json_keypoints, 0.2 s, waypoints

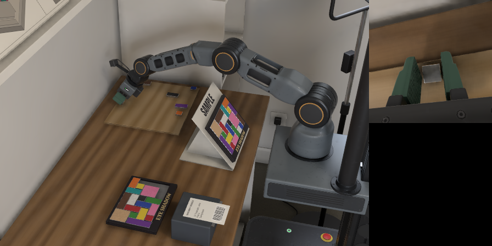R 773 -137 32, 59 -3 -81, -4 -100 0, 28. Base. Camera 110 1479 1111, 20 -80 -57, -97 -25 1
{"arm": {"points": [702.0, -133.6, 128.8, 773.8, -112.5, 31.8, 771.6, -160.8, 31.8]}, "base": [0.0, 0.0, 0.000]}

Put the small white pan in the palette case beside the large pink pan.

{"arm": {"points": [702.0, -133.5, 129.0, 773.1, -126.4, 32.1, 772.2, -146.7, 32.1]}}
